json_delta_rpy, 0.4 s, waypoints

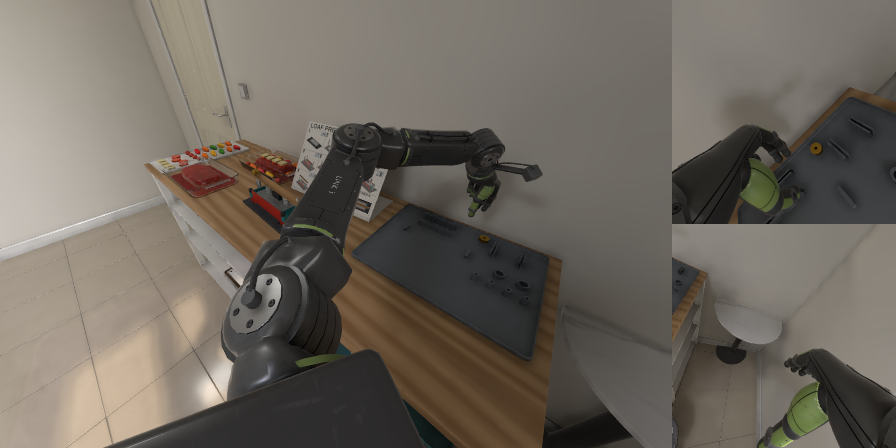R 281 -286 365, 0 0 -100, 100 0 0, 96, tips 15 -12 123, 21 106 124, 4 106 125, -12 107 122, -28 104 102. L 616 463 136, -1 1 -100, -95 -32 0, 40, tips 15 -19 124, 24 -74 125, 6 -74 125, -10 -40 66, -21 -39 59. Base. Head 71 37. Camera 50 83 497, 26 75 -61, 94 -33 0

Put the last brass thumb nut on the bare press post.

{"right": {"position": {"x": 0.1, "y": -0.5, "z": -0.1}, "rotation": {"roll": 0.1, "pitch": 0.0, "yaw": 0.0}, "thumb": {"thumb_x": -0.1, "thumb_y": 0.1, "thumb_z": 0.0}, "index": {"index_x": 0.0, "index_y": -0.1, "index_z": 0.0}, "middle": {"middle_x": -0.1, "middle_y": -0.1, "middle_z": 0.0}, "ring": {"ring_x": -0.1, "ring_y": -0.1, "ring_z": 0.0}, "little": {"little_x": -0.1, "little_y": -0.1, "little_z": 0.0}}, "left": {"position": {"x": 64.8, "y": -15.5, "z": -85.1}, "rotation": {"roll": 0.1, "pitch": -0.3, "yaw": 10.3}, "thumb": {"thumb_x": -0.1, "thumb_y": 0.6, "thumb_z": -0.3}, "middle": {"middle_x": 0.0, "middle_y": -0.1, "middle_z": 0.0}, "ring": {"ring_x": -0.1, "ring_y": 0.3, "ring_z": -0.7}, "little": {"little_x": -0.4, "little_y": 0.0, "little_z": -0.7}}, "base": {"forward": -0.1, "left": 0.2, "turn_left": 0.0}}
